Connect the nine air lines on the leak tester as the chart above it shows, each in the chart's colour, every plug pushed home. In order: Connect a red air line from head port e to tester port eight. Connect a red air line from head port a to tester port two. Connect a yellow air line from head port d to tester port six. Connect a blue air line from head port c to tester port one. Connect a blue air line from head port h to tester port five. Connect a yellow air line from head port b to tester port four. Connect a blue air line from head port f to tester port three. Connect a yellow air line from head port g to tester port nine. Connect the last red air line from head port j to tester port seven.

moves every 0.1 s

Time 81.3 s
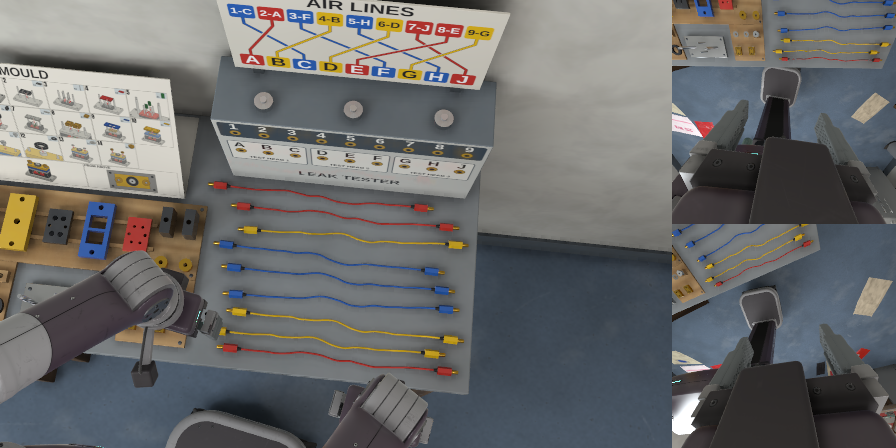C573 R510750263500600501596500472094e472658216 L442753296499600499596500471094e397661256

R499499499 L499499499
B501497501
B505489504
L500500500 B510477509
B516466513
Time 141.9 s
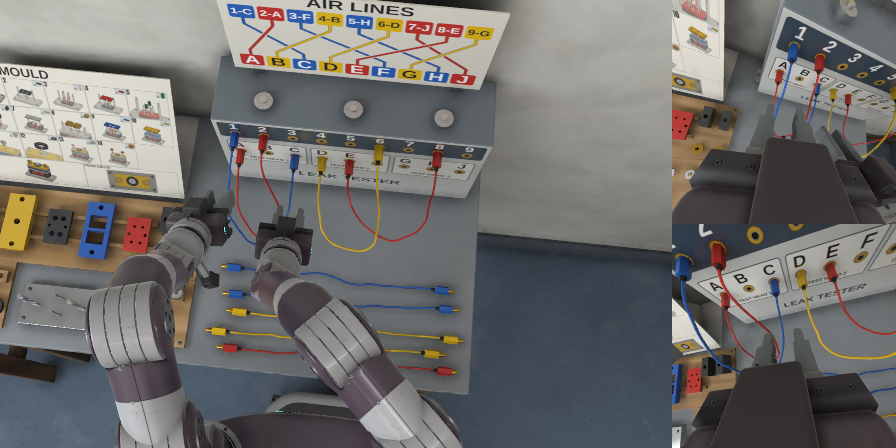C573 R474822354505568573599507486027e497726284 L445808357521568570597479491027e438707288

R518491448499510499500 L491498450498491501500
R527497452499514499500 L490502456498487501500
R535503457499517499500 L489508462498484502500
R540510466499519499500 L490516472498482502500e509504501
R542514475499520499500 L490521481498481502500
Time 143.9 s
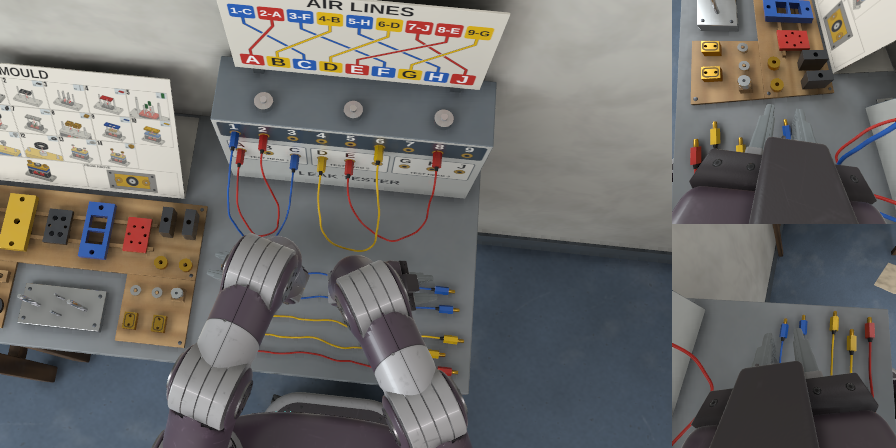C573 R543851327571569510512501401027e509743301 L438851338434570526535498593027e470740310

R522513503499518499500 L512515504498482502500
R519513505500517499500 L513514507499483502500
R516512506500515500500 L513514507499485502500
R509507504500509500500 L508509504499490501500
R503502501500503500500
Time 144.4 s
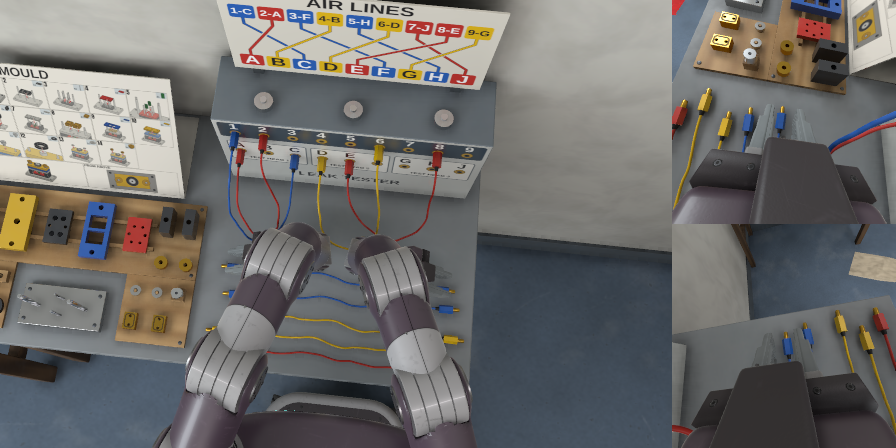C573 R551857329572569491488500401027e516753308 L443857341427568508511501599027e476752315

hold
hold
L500499499
hold
R500499501 L500499500
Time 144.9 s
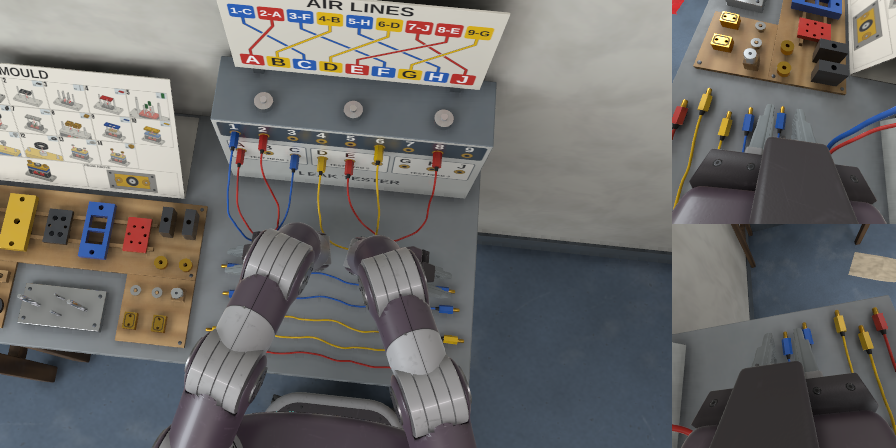C573 R551857329572569492488500401027e516753308 L443857341427568508512501599027e476752315

R499499501 L499499500
hold
hold
hold
R500511499 L500512499
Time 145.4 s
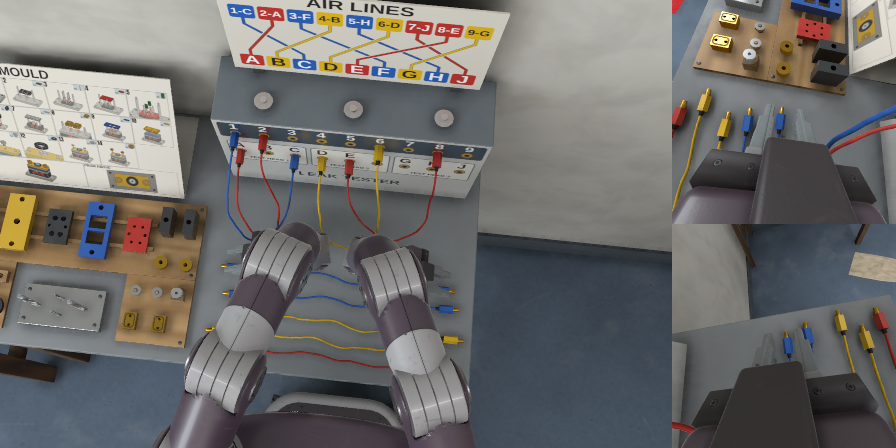C573 R550857330572569492488500401027e516753308 L443857341427568508512501599027e475752315

R500523499 L500524499501500499500
R500526499 L500527500
R500521500 L500521500
R500515499501500500500 L500514499
R500510498 L500509498
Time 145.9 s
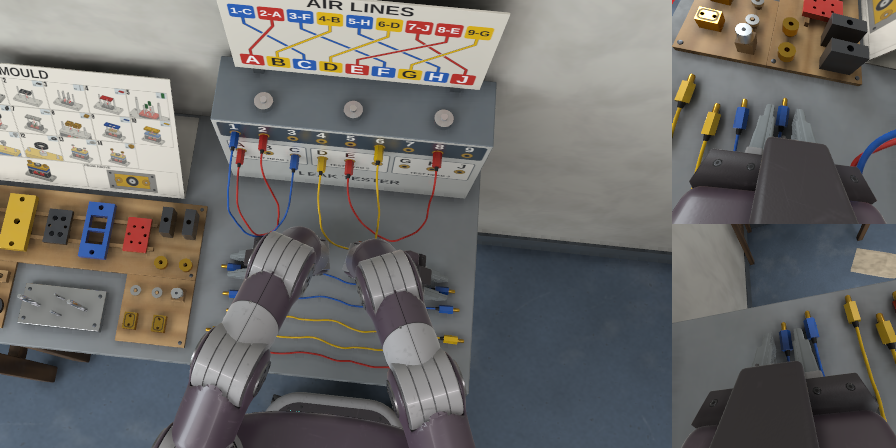C573 R550868330572569492488500401027e516763310 L443869341428569508511500599027e476762317

hold
R500501499500500500500 L501501499
R500499500
R500499500500500500473 L500500500500501500473
hold
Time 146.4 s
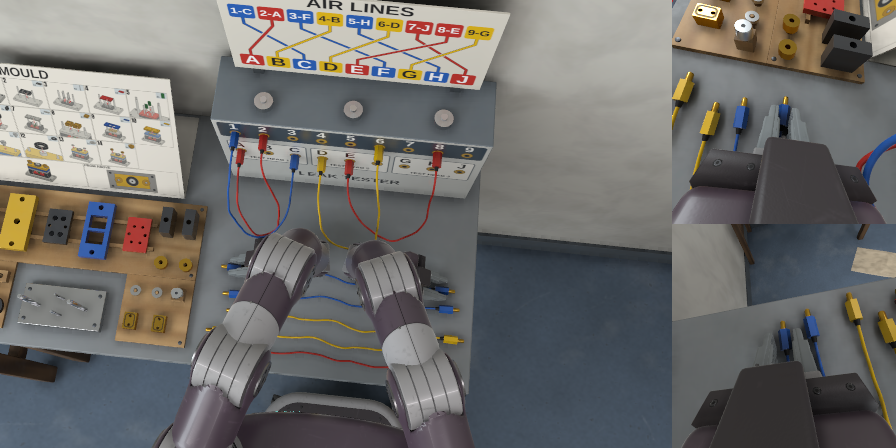C573 R550869330572569492488500401016e516765310 L443869341428569509512500599015e476763317

hold
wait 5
R500499498
hold
hold
hold
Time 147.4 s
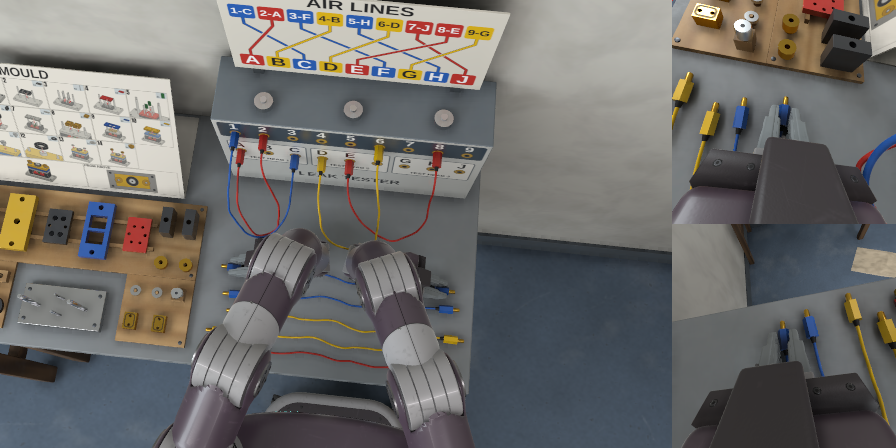C573 R550869329572569492488501401015e516765310 L443869341428569509512501599015e476764317

R501482497500496500500 L501482497500503500500
R502465495500492500500 L503464495500508500500
R501460492500487500500 L505459491501513499500
R501466490500484499500 L506464489501516500500
R499473492500482499500 L506470490500518500500
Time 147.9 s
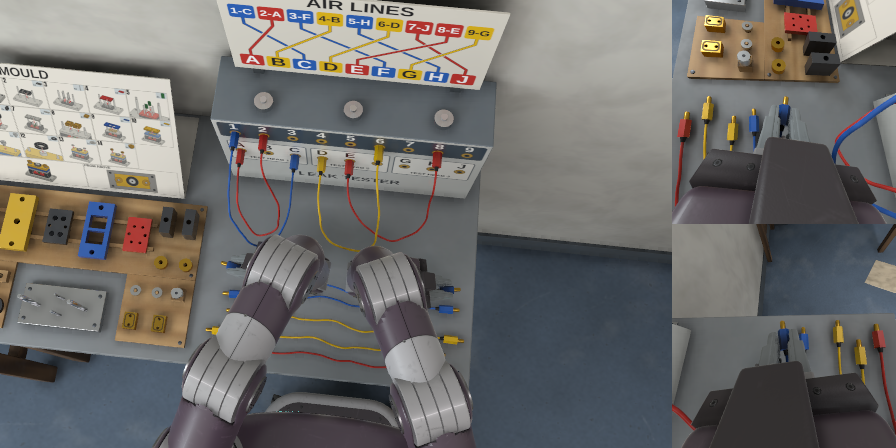C573 R551854326572569507509501400015e515749305 L445854338432569524532499595015e477748311

R496478494500482500500 L506474492500518500500
R493481495500482500500 L506477493500518500500
R490482496500482500500 L506477494501518500500
R487482497500481500500 L506477495501518500500
R485482498500481500500 L506476496500518500500
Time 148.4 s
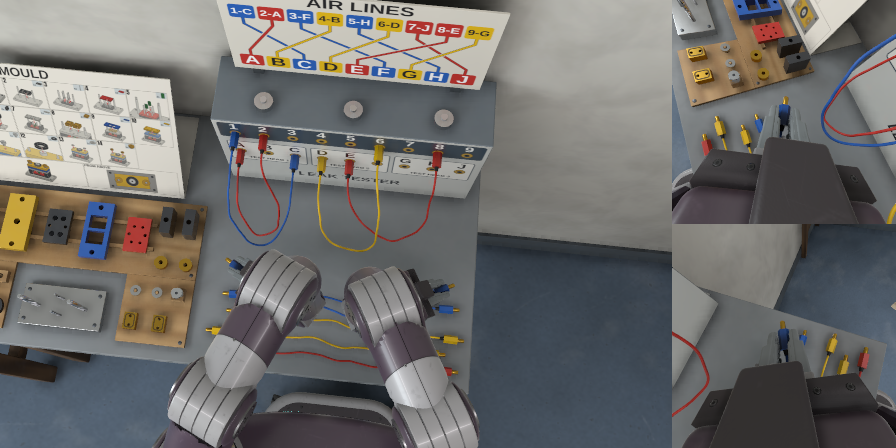C573 R546844325566569531542501409015e512737297 L448842335444570545561498579015e477734302

R482482499500481500500 L506476497500518500500
R480482501500482499500 L507475498501519500500
R478482502500482499500 L506474498501518499500
R476481503500482500500 L506473499500518499500
R473480504500481501500 L506472501500518500500
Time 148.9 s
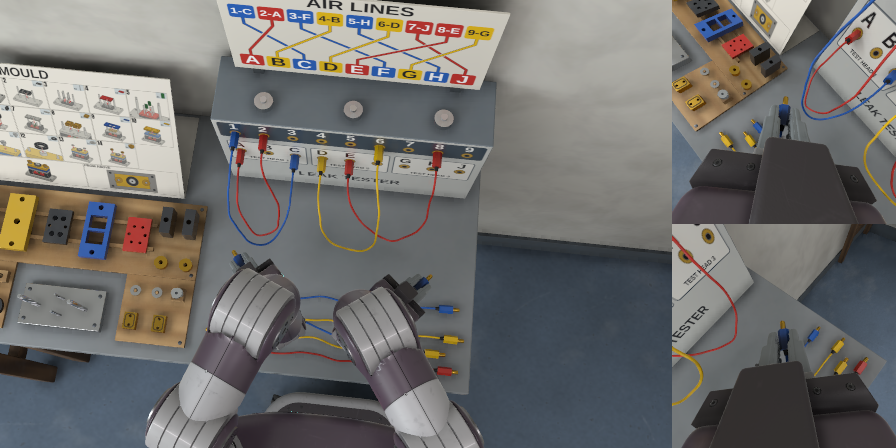C573 R534834326552568551569501428015e509728288 L452828335463570561584497554015e471720293

R472479505500481500500 L507471502501518500500
R470479507500481500500 L507471504501518499500
R469480510500482500500 L506471506501519499500
R468481513500482500500 L505473508500518500500
R469483513500483500500 L505477509500516500500
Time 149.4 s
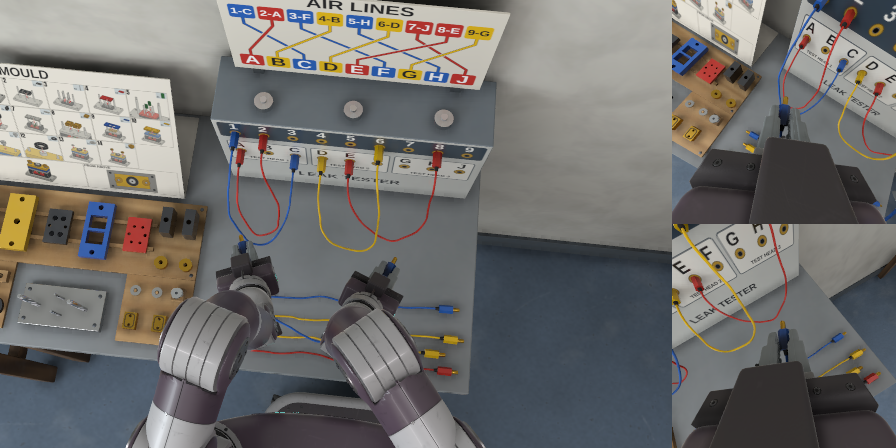C573 R518824331533568565589500455015e508719280 L455814338485570570597496524015e459708282

R481489508500490500500 L503485506501510500500
R493495503500496501500
hold
hold
hold
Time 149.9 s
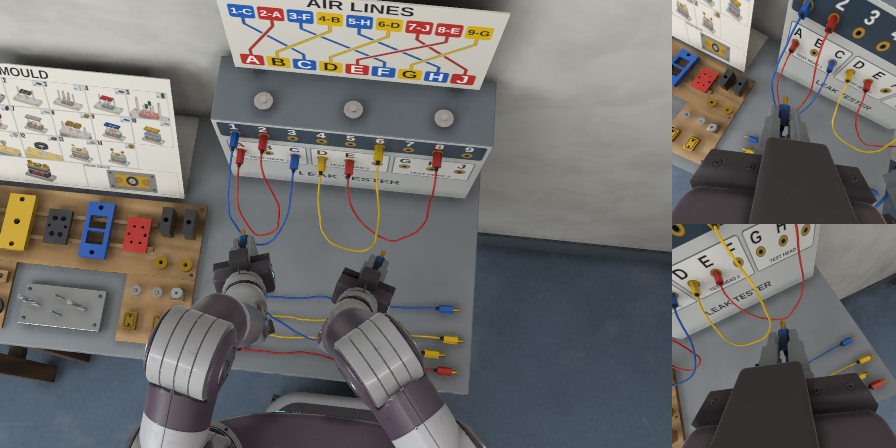C573 R515823333528569567592500460015e509716278 L455812339490569571598496518015e455705280

hold
B500496500
B499484500
B497467500
B495454500
L508497497500500501500 B495448500
